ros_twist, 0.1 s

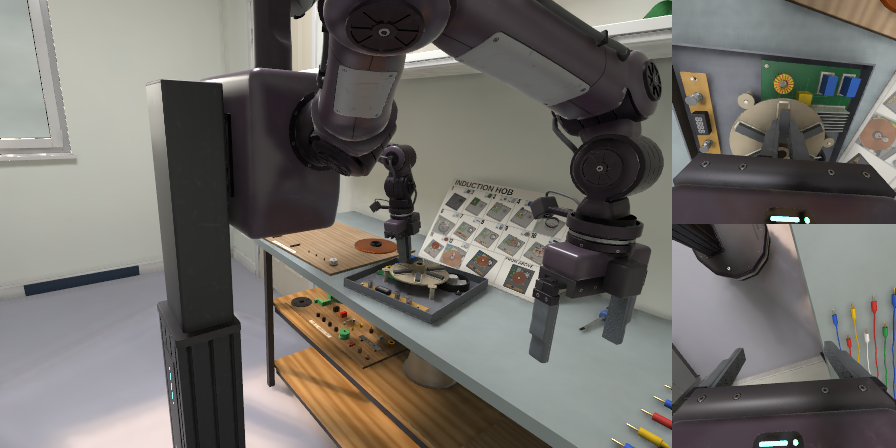R 201 -520 213, 0 0 -100, 97 -25 0, 110. L 486 58 78, 15 -5 -99, 97 20 14, 12. Base. Camera -275 -693 466, 55 79 -27, 83 -56 2

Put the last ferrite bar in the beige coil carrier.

right_twist: {linear: {x: 0.000, y: 0.000, z: 0.000}, angular: {x: 0.00, y: 0.00, z: 0.00}}
right_gripper: {position: 0.110}
left_twist: {linear: {x: -0.002, y: -0.001, z: -0.039}, angular: {x: 0.00, y: 0.00, z: 0.00}}
left_gripper: {position: 0.009}
cmd_vel: {linear: {x: 0.000, y: 0.000}, angular: {z: 0.00}}
